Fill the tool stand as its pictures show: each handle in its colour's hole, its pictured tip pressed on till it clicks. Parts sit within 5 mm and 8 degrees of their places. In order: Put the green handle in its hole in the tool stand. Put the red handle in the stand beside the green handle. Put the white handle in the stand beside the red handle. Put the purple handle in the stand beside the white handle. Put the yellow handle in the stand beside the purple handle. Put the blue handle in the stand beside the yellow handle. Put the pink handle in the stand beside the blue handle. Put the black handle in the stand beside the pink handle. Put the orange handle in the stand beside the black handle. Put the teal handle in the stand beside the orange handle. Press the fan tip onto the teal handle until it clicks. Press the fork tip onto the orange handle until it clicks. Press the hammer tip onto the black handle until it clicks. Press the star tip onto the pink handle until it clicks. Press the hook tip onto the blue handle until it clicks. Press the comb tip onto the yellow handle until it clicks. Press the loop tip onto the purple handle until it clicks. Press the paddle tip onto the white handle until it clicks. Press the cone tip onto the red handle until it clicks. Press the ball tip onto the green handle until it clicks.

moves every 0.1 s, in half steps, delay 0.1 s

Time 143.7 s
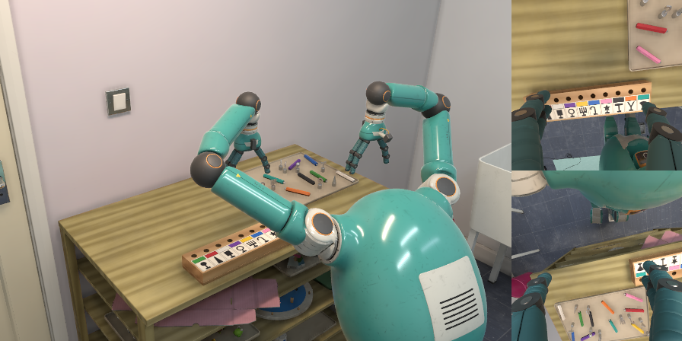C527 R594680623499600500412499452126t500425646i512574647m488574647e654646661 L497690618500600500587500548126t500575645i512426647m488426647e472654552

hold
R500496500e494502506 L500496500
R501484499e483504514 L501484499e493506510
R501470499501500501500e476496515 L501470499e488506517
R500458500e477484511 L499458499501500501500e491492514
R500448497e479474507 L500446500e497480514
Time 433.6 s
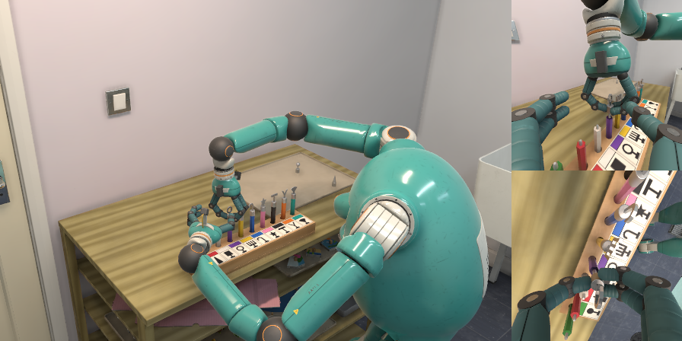C527 R485715591512599498590489457006t500486630i512510630m488509630e536657639 L474702578518505598598506482080t500550645i512452647m488452647e512713469

R500510500 L494504567
R500508500 L498504545
L499502522
hold
Rt500504499m500498500
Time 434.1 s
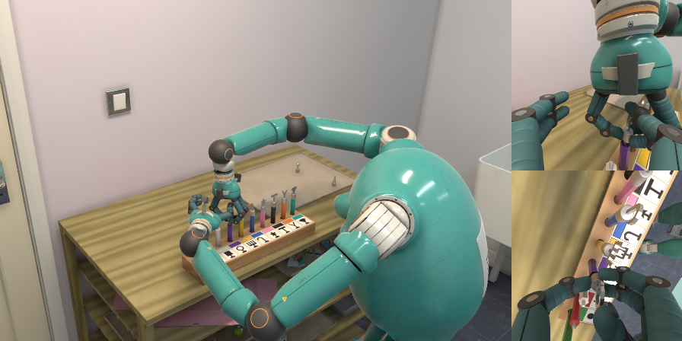C527 R485717591512599499589488456006t500486629i512510630m488509630e536658639 L473703591517506598598506482080t500550645i512452647m488452647e509713477

Rt500504498i500495497
hold
Rt500503499i500496498 L500498500
R500498500499500502500 L500498509
R500496500498500505500t500502499m500499499 L499500526
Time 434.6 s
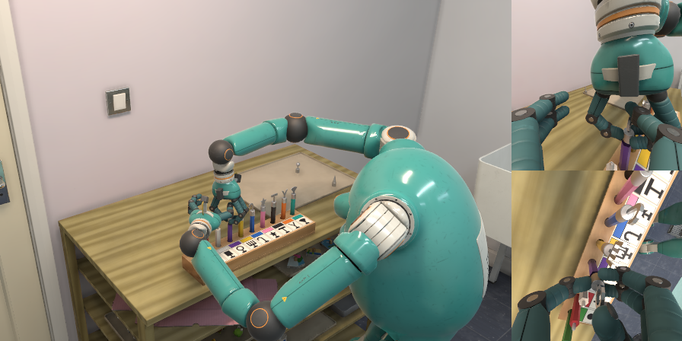C527 R485717591512599499589488456006t500486629i512510630m488509631e536658640 L473702591517506598598506483080t500550645i512452647m488452647e509713477

R500496500494500508500 L501502538
R500498500494500508500 L501502538
R500502500m500499500 L501506527
R500504500499500502500 L500510511
R500506500t500503499 L499518502
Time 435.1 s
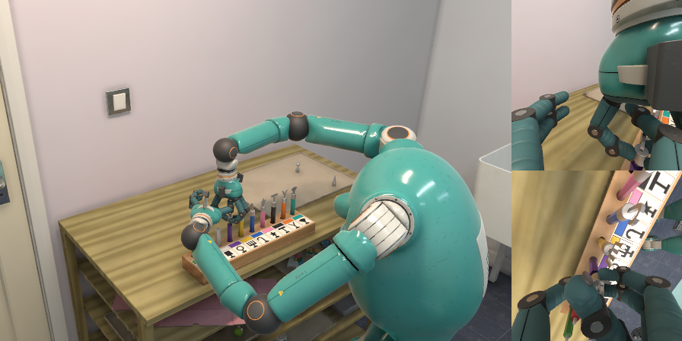C527 R485717591507600496590492457006t500486630i512510630m488509631e537659643 L473703599517506598598507482080t500550645i512452647m488452647e508713484

R500506500 L498522499
R499508502 L498528499
R498508504 L499536497
R498506504 L499536497
R499502502 L499530497
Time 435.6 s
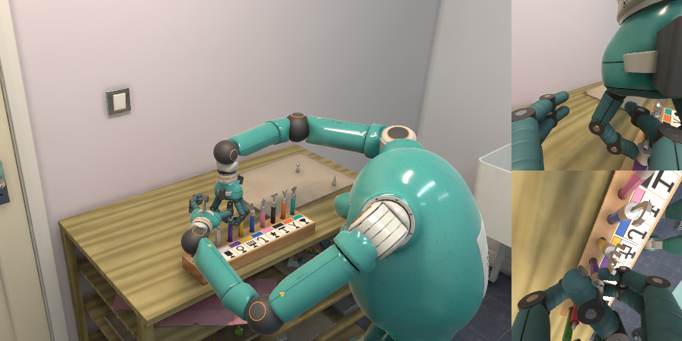C527 R485719591506600495590492457006t500486630i512509630m488510631e537660643 L472707599517505598598505483079t500549645i512452647m488452647e509715485

Rt500502499i500497498m500498499 L499524497
R497500501 L501512498
L500500500
R498498499m500498499 L502486501
R498496499t500503498m500497498 L502482501
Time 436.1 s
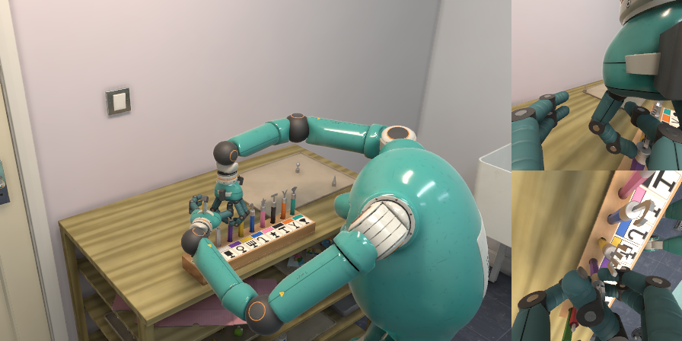C527 R485719591507600495590492457006t500486630i512509630m488510631e537660643 L472707599517507598598504483079t500549645i512452647m488452647e508714484

Ri500496498 L502486501
R499498497t500502499i500497499m500498499
hold
Rt500503499
hold
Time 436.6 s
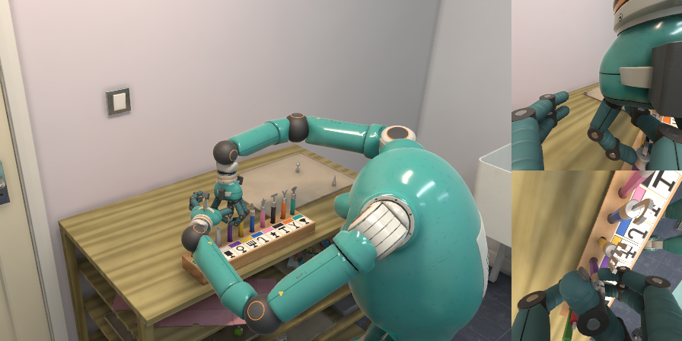C527 R485718591506600495590492457006t500486630i512509630m488509631e537660643 L473704599517506598598506482079t500549645i512452647m488452647e508714484

Rt500502499i500498499 L500500496
Rt500501500i500499500m500499500 L501498483
R500502500t500499500i500501500m500501500 L503496464e505496465
R502506501t500498500i500502500m500502500 L504492441
R503508499t500496500i500503500m500504500 L506490422
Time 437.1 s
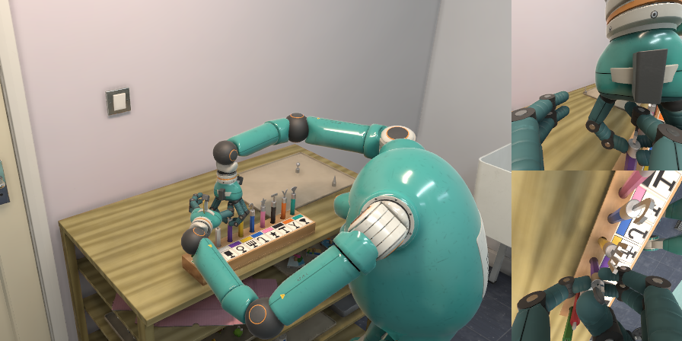C527 R485719591506600495590492457009t500485630i512511631m488510631e537660643 L473703592517506598598506483079t500549645i512452647m488452647e509713477

R503506497t500495500i500505500m500505500 L507488405
R505500498t500491500i500511500m500512500 L508488398
R503482499t500494500m500510500 L506490407502500501500
R500460500 L505494424
R497446501 L502498451
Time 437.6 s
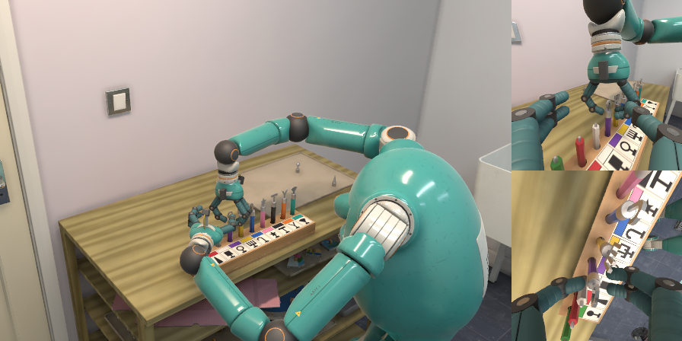C527 R485715590506600495590492457028t500476630i512521631m488522631e537658643 L475700567516505598598507483079t500549645i512452647m488452647e518712458

R499442502e501464498 L501500472
R497450501e502466496 L500500489
R497462503
R497480501
R498494499 L500502500
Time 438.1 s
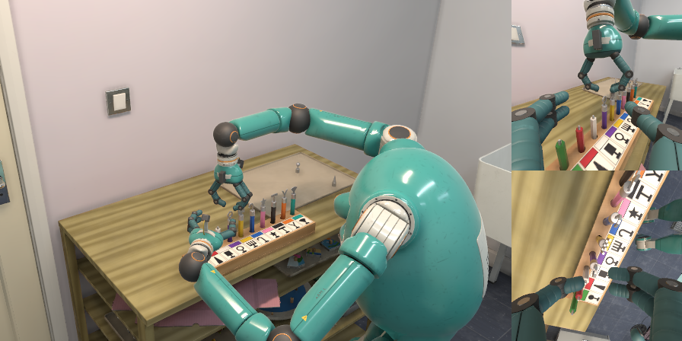C527 R485704591506600495590492457029t500476630i512522631m488523631e537651642 L475700563517505598598507483080t500549645i512452647m488452647e519712456

hold
R500500500
B501500500
B509504499
B522510498
B534515497
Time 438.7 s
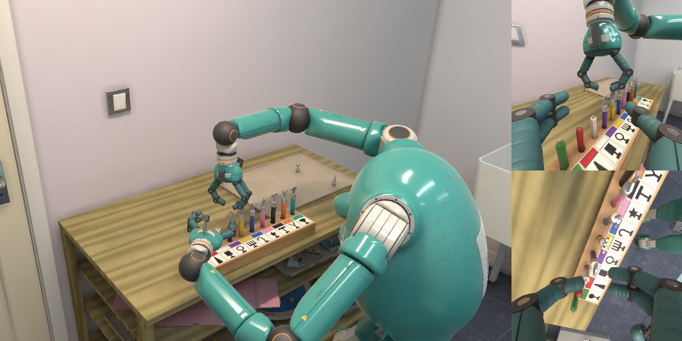C527 R483703591506600495590493457029t500476630i512522631m488523631e533651642 L474700563517505598598507483080t500549645i512452647m488452647e514712456

B539516497
B533514498
B518508499
hold
L511494500499500502500
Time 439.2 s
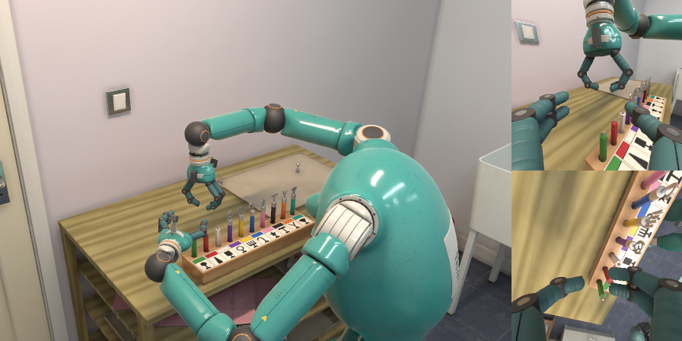C527 R464704591507600495589492456029t500476630i512522631m488523631e519651642 L455701563518505598598506482080t500549645i512452647m488452647e499712456

hold
hold
hold
hold
hold
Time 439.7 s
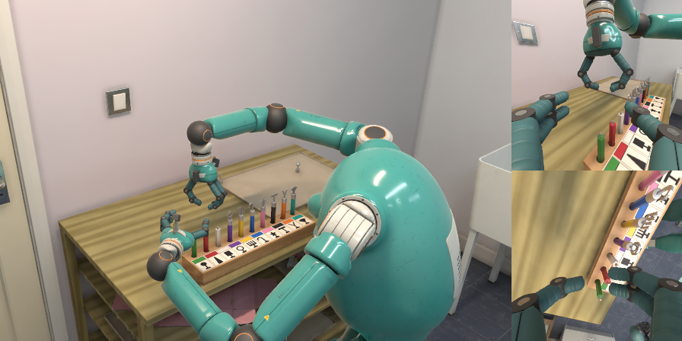C527 R466704591507600495589492456029t500476630i512522631m488523631e520651642 L456700564518505598598507482080t500549645i512452647m488452647e499711456

hold
L500502500
L500500500
B499499506
B496495520
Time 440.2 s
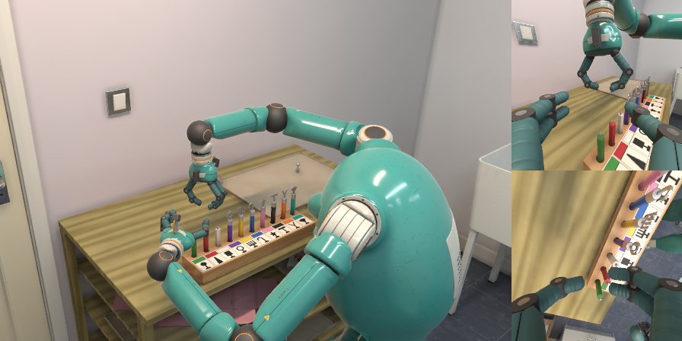C527 R466703591506600495589492456029t500476630i512522631m488523631e519651642 L456700563518505598598507482080t500549645i512452647m488452647e500711456

B493490537
B491487551
B489485559
B490486558
B491488549
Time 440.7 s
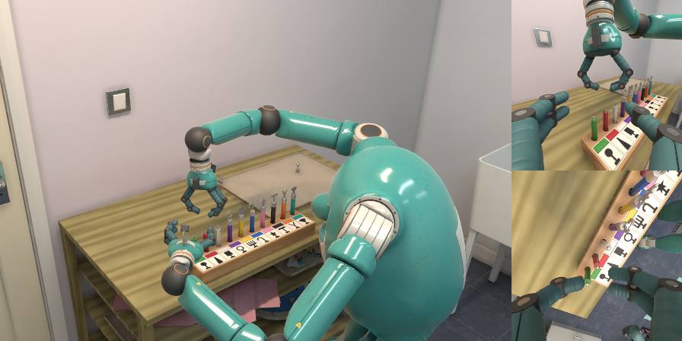C527 R467703575507600496596492472029t500476630i512522631m488523631e510651633 L462700546501506600600507499080t500549645i512452647m488452647e525711447

B494492533
B497496515
hold
hold
hold
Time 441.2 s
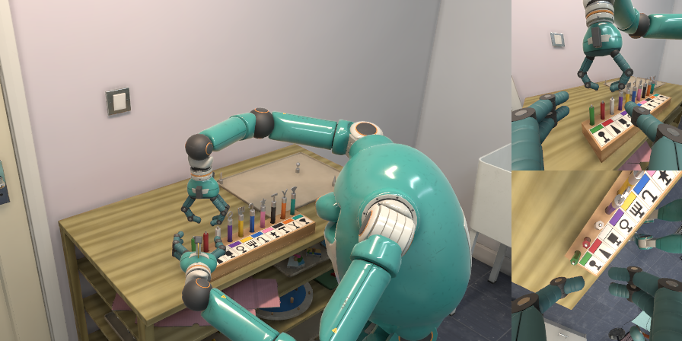C527 R468703567507600497598492480029t500476630i512522631m488523631e507651630 L465700538493506600600507507080t500549645i512452647m488452647e534711445

L500500500
hold
hold
hold
R500500507500504500500
R501500516500510500500
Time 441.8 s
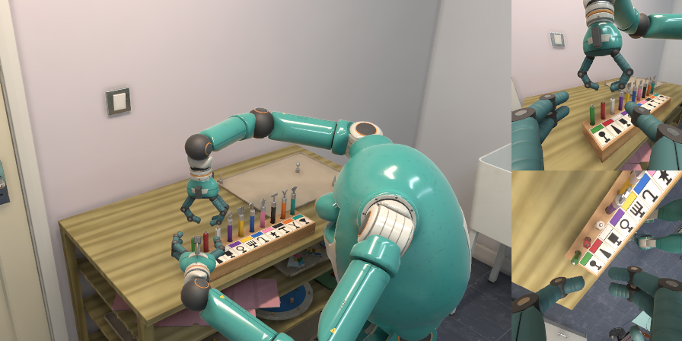C527 R468703567507600497598492479029t500476630i512522631m488523631e507651630 L465700538493505600600507507080t500549645i512452647m488452647e534711445

R502500530503518500500
R501500544503526500500
R502500562503536500500
R503500578503544500500
R502500595504554498500
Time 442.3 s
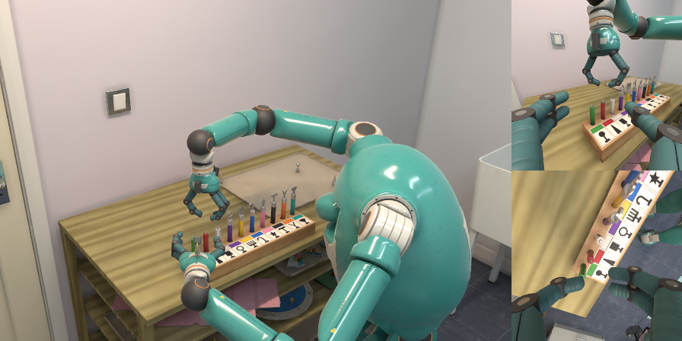C527 R468703579507600497589493456029t500476630i512522631m488523631e510651643 L465700538493505600600507507080t500549645i512452647m488452647e534711445

R502500608506564499500e537490579
R504500616506570499500e546488584
R504500622506572499500e552490580
R503500626506574499500e554492574
R503502626504574501500e556494568
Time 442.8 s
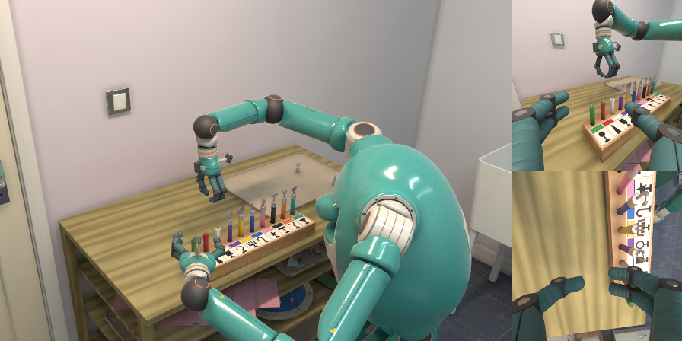C527 R469703610505600498546496411029t500476630i512522631m488523631e523649664 L465700538493505600600507507080t500549645i512452647m488452647e534712445

R503508626504574501500e556496561
R502514625506576499500e554496552
R502524625503576500500e551502545
R503532624503574500500e548506539
R503534626504574501500
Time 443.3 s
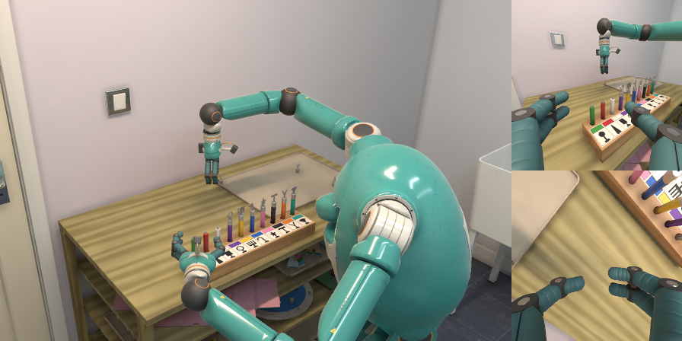C527 R470707645503600498476499403029t500476630i512522631m488523631e538649678 L465700538493505600600507507080t500549645i512452647m488452647e534711445

R503544626504574501500
R502540625503574502500
R502542625503574502500
R501542620503570502500
R502542612502566501500e505514504
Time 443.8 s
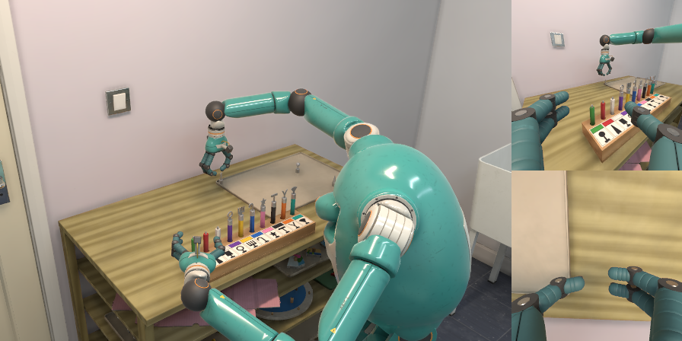C527 R471719679501600499419501441029t500476630i512522631m488523631e545654684 L465700538493506600600507507080t500549645i512452647m488452647e534711445

R503540598502558501500
R501538584502550501500
R501536567502540501500
R501530551503530500500
R500518536503520500500
